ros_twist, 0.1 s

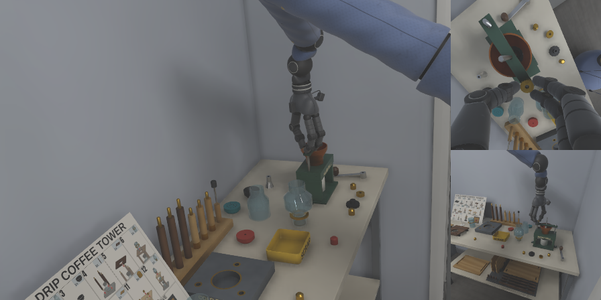R 422 -849 989, -1 0 -100, -55 84 1, 21, tips 0 -23 176, 15 22 178, -15 19 178. Base. Camera 506 687 1620, 11 -92 -37, -99 -6 -13

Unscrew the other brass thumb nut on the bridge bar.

twist: {linear: {x: -0.012, y: 0.000, z: 0.002}, angular: {x: -0.04, y: 0.04, z: -1.90}}
gripper: {position: 0.017}
thumb: {thumb_x: 0.000, thumb_y: -0.026, thumb_z: 0.001}
index: {index_x: 0.000, index_y: -0.031, index_z: 0.001}
middle: {middle_x: 0.000, middle_y: -0.017, middle_z: 0.002}
cmd_vel: {linear: {x: 0.000, y: 0.000}, angular: {z: 0.00}}
